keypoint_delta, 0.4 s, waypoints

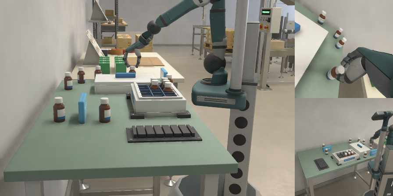R -77 302 1837, 0 100 0, -97 0 24, 34, tips 15 22 124, 21 72 126, 4 71 125. Base. Camera 393, 0 26 97, 100 -2 0

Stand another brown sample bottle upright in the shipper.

R500507500485500503515500496t500505500i500489500m500491500 B500500500
